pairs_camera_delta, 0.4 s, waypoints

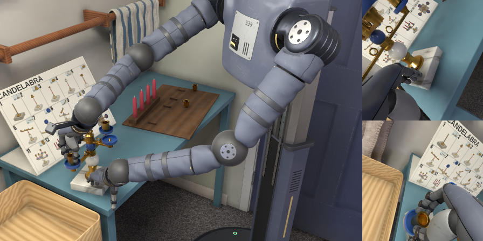R -335 110 1209, -3 87 49, -68 -37 63, 19, tips 13 28 124, 24 62 125, 5 63 125, -10 43 56, -22 42 51. L -241 238 1283, -19 81 56, 48 57 -66, 96, tips 15 12 123, 21 -106 124, 4 -107 125, -13 -107 122, -28 -104 102. Base. Camera 882, 3 -87 -49

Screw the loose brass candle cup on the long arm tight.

R: position x=+1 y=+0 z=-1 rotation rx=-0.4 ry=+23.4 rz=+13.2 grip=-15 thumb thumb_x=+5 thumb_y=+15 thumb_z=-4 index index_x=-1 index_y=-8 index_z=-2 middle middle_x=+0 middle_y=-7 middle_z=-3 ring ring_x=+0 ring_y=+0 ring_z=+0 little little_x=+0 little_y=+0 little_z=+0 | L: position x=+0 y=+0 z=+0 grip=-1 thumb thumb_x=+0 thumb_y=+0 thumb_z=+0 index index_x=+0 index_y=+1 index_z=+0 middle middle_x=+0 middle_y=+1 middle_z=+1 | base forward=+0 left=+0 turn_left=+0.0
